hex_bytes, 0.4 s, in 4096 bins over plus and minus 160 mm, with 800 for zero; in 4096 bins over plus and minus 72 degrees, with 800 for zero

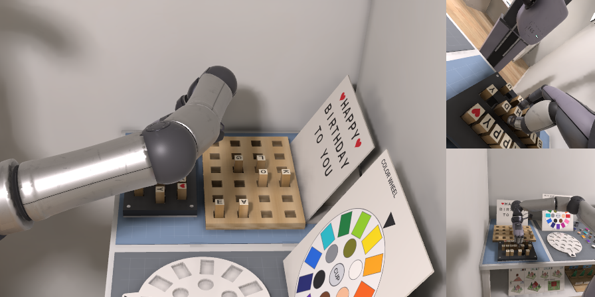R -83 876 1119, -3 100 -1, -100 -3 -5, 4, tips 13 27 105, 13 51 106, 6 37 56, -8 35 49. Base. Camera 927, 2 60 80, 100 -4 0

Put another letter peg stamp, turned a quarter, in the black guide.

7FB7FE87F800800800FFF800800800800800800800800800800800800800800800
